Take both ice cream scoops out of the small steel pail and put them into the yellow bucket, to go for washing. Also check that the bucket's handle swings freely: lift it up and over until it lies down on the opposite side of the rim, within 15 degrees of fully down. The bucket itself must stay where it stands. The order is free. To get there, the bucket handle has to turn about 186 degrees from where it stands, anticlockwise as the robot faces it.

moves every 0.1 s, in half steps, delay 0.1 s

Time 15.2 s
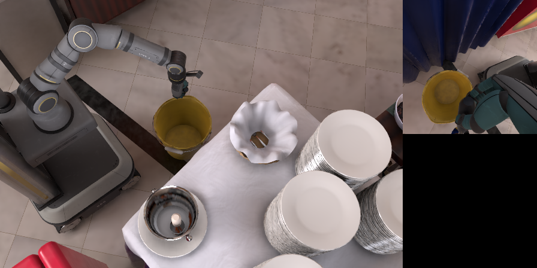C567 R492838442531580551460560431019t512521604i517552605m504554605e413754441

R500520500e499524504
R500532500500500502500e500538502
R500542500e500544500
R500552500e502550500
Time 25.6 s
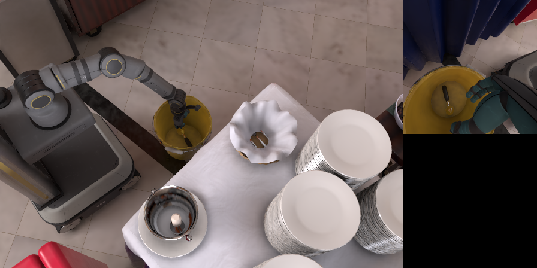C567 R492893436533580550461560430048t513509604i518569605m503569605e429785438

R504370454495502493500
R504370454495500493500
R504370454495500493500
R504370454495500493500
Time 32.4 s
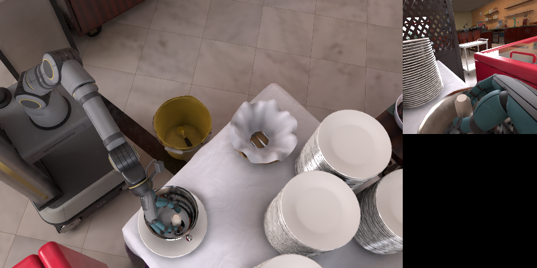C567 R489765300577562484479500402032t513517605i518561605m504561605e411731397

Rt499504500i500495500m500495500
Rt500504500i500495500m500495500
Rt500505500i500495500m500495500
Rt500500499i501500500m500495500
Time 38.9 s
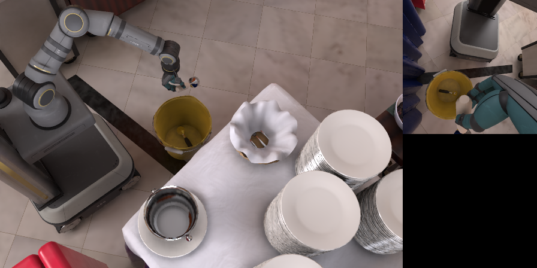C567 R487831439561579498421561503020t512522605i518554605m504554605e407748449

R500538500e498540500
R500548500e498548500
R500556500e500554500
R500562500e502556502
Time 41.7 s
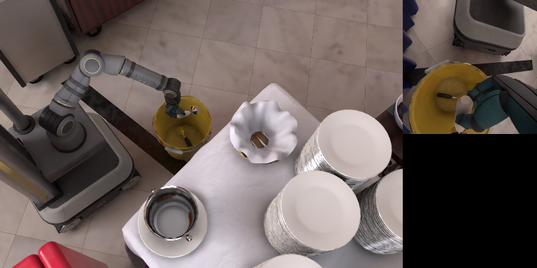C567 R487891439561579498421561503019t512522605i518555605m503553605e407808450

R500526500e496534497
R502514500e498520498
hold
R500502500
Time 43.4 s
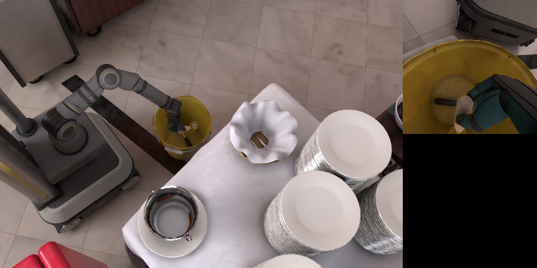C567 R487938439561579497421561504019t512522605i518555605m503553605e419837450

R500626500e522594489
R498612500
R498588502502500498500
R500566502
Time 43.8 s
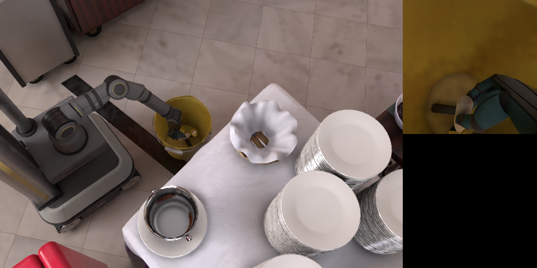C567 R487959439561579497421561504019t512522605i518555605m503553605e422852448

R500548502
R500540500t501514496i500490497m501497499
R500526500500500500500t500505499i500497499m500499499
Rt500499500i500501500m500501500
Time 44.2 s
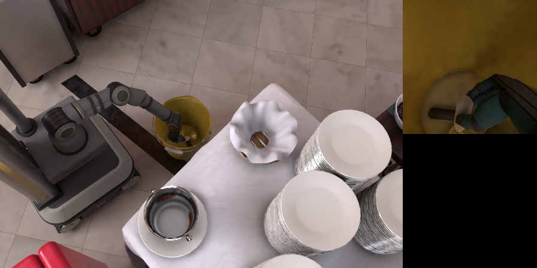C567 R487967439561579498421561504020t512522605i518555605m503554605e423859446

Rt500499500i499501500
Rt500498500i500502500m500502500
Rt500498500i500502500m500503500
Rt500495500i500505500m500507500
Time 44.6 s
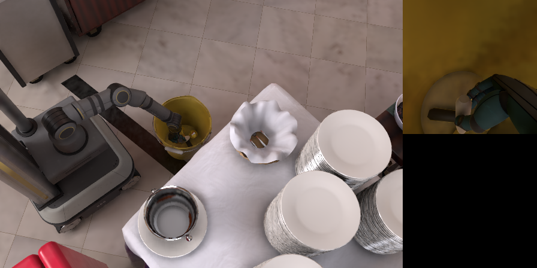C567 R487967439561579498421561504024t512520605i518557606m503555605e423859445

Rt500491500i500510500m500511500
Rt501491500i500510500m500511500
Rm501508500
hold
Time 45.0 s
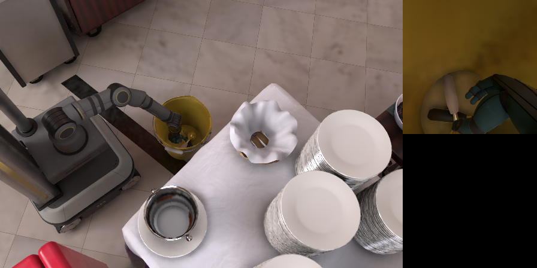C567 R487967439561579498421561504045t513511605i518568606m503568605e423859445

hold
hold
hold
hold
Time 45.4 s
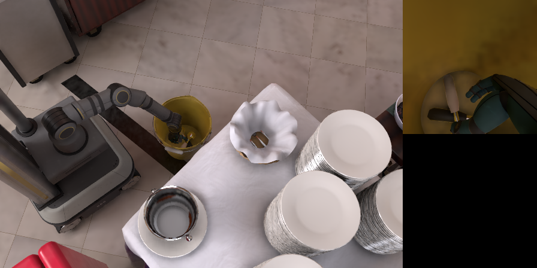C567 R487967439561579498421561504047t513510605i518569606m504569605e423859445

hold
R500476500
R500450500502502500500t500498500i500503500m500502500
R502414502510506503500t500492500i500508500m500508500
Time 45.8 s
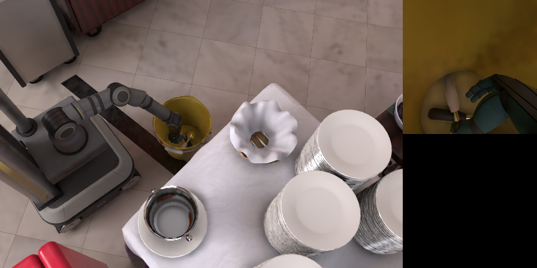C567 R487965439561579498421561504047t513510605i518569606m504569605e423859446

R501390504517510506500t500487500i500513500m500513500
R503372506527516512500t500486500i500513500m500513500
R503368508532520514500
R503374506536522515500e504412468
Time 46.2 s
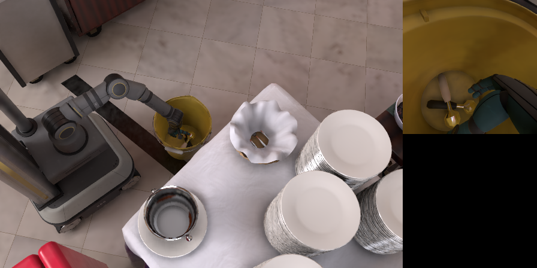C567 R487946440558581503419557517075t513496605i518584606m504583605e423843446

R500386500538524515500e503424462
R497402492538524515500m500501500e505438458
R494418485540524517500
R493432479538522517500
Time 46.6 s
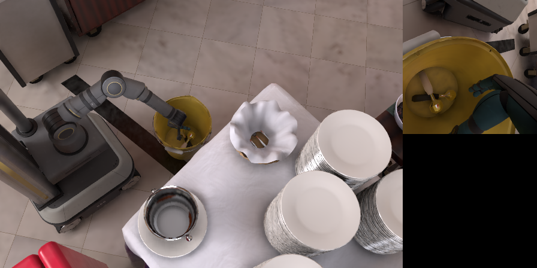C567 R487926440552584514419543540079t513494605i518585606m504585605e424828440

R489444476538522515500
R488452472538524515500
R486460468540524515500
R484466466540524515500
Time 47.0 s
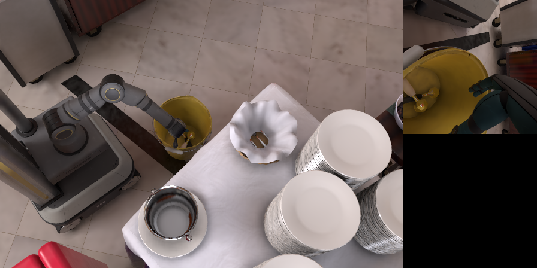C567 R484916437547584527423524559079t513494604i518585606m504585605e425821431

R483474461538522515500
R481478461538522515500
R481482459538522515500
R481486461538522515500
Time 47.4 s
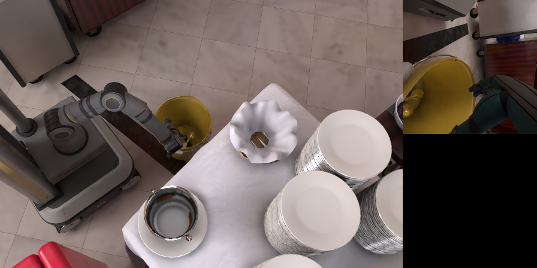C567 R481911430544580542433498574079t513494604i518585606m504585605e429820419

R481488459538522515500
R479492461538524515500
R479496459538524515500
R479500461538524515500
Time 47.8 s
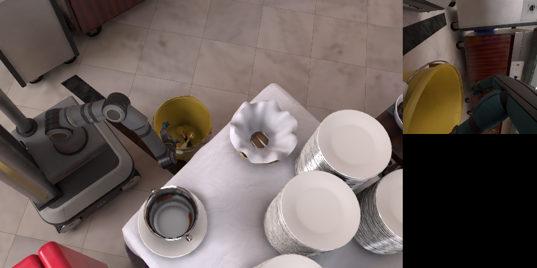C567 R478909424544574552443478579079t513494604i518585606m504585605e431821412

R481502461538522515500
R479506461538522515500
R479508461538522515500e505536430
R479512461538524515500e500536423
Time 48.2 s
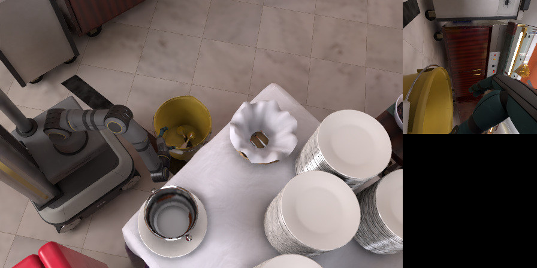C567 R474910417545564562458454578079t513494604i518585606m504585605e433826402

R481512463537522513500e494534421
R486512470529518510500e494532439
R489510478521512507500e492524453
Re495514475
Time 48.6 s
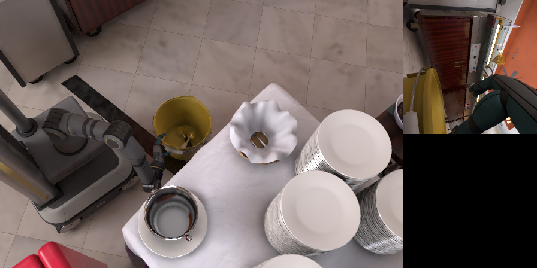C567 R471911411549554568471436571079t513494604i518585606m504585605e432832389

hold
hold
R500500500500500500500
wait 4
R500500502
hold
hold
R501518504e498512488
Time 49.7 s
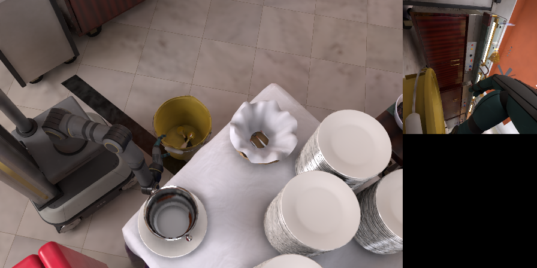C567 R470912410550553569474433570079t513494604i518585606m504585605e432834386

R501538506500500502500e497526477
R503558508
R503566508
R504566515
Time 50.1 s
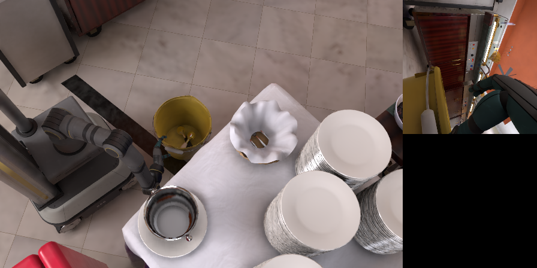C567 R471919412549553569474433570079t513494604i518585606m504585605e431839383

R506558519
R507542527
R508528529
R508518531
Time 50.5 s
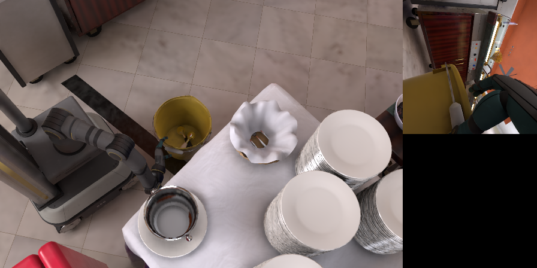C567 R472929415549553569474433569079t513494604i518585606m504585605e432848383

R508514529
R505508521
hold
hold
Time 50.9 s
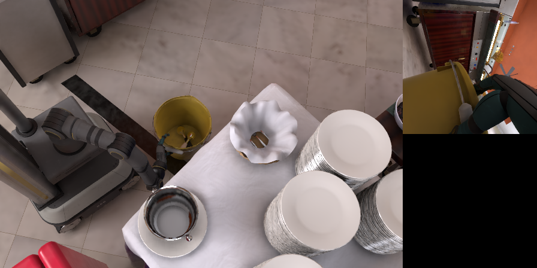C567 R473931420549553569474433570079t513494604i518585606m504585605e433851385

hold
R500486500
R500472498
R499464496
R499462494
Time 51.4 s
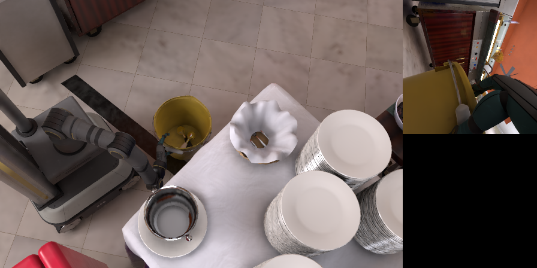C567 R473929420549553569474433570079t513493604i518585606m504585605e433848385

R501458496498504500500
R502452502496508501500
R505444509492514501500t499501500
R508436515490518503500i500499500m500498500
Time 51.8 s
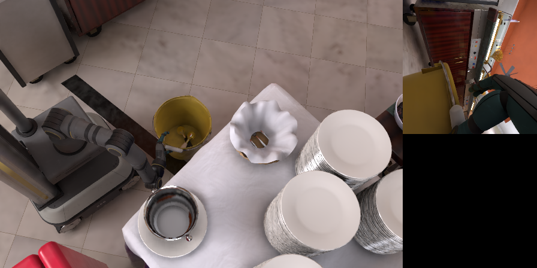C567 R473922419551554567476434571079t513493604i518585606m504585605e432840385

R511428526486522502500t499504501m500499500
R515424536483524504500t500509502i500496501m500498500e472394541
R520428551479528503500t500515502i500493501m500496500e465394552
R524438564476528501500t500514502e458402559
